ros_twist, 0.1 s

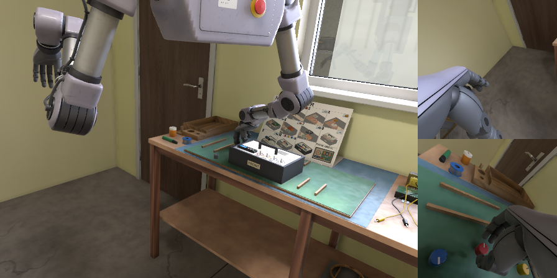R 399 -474 40, 0 0 -100, 99 -15 0, 31, tips 15 24 124, 23 70 126, 5 70 125, -11 40 66, -27 38 60. L 440 320 353, 0 0 -100, -100 0 0, 96, tips 15 12 123, 26 -105 124, 5 -106 125, -16 -106 122, -40 -102 103. Base. Camera -635 444 536, 77 -54 -32, -55 -83 7

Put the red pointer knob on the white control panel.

right_twist: {linear: {x: 0.000, y: 0.002, z: -0.024}, angular: {x: 0.00, y: 0.00, z: 0.00}}
right_gripper: {position: 0.032}
right_thumb: {thumb_x: 0.000, thumb_y: 0.000, thumb_z: 0.000}
right_index: {index_x: 0.000, index_y: 0.000, index_z: 0.000}
right_middle: {middle_x: 0.000, middle_y: 0.000, middle_z: 0.000}
right_ring: {ring_x: 0.000, ring_y: 0.000, ring_z: 0.000}
right_little: {little_x: 0.000, little_y: 0.000, little_z: 0.000}
left_twist: {linear: {x: 0.000, y: 0.000, z: 0.000}, angular: {x: 0.00, y: 0.00, z: 0.00}}
left_gripper: {position: 0.096}
left_thumb: {thumb_x: 0.000, thumb_y: 0.000, thumb_z: 0.000}
left_index: {index_x: 0.000, index_y: 0.000, index_z: 0.000}
left_middle: {middle_x: 0.000, middle_y: 0.000, middle_z: 0.000}
left_ring: {ring_x: 0.000, ring_y: 0.000, ring_z: 0.000}
left_little: {little_x: 0.000, little_y: 0.000, little_z: 0.000}
cmd_vel: {linear: {x: 0.000, y: 0.000}, angular: {z: 0.00}}
